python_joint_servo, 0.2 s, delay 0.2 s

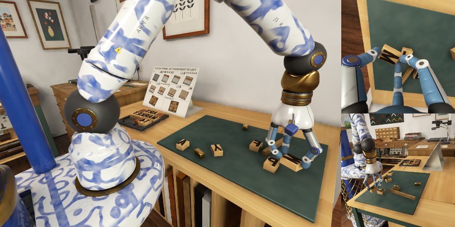R joints 38 33 0 99 0 47 -110, 440 -294 81, 1 -1 -100, 32 95 0, 35, tips 0 -50 147, 11 7 148, -12 7 148. Torso joints 499. Base. Camera -40 -371 372, 62 70 -36, 73 -68 -7
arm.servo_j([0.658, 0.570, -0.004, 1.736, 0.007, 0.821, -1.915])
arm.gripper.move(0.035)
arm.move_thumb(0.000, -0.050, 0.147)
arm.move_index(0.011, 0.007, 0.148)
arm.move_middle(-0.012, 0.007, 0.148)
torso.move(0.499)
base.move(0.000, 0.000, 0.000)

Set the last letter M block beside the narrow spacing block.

arm.servo_j([0.456, 0.408, -0.019, 1.982, 0.016, 0.741, -1.569])
arm.gripper.move(0.021)
arm.move_thumb(0.000, -0.045, 0.147)
arm.move_index(0.009, 0.002, 0.147)
arm.move_middle(-0.011, 0.003, 0.147)
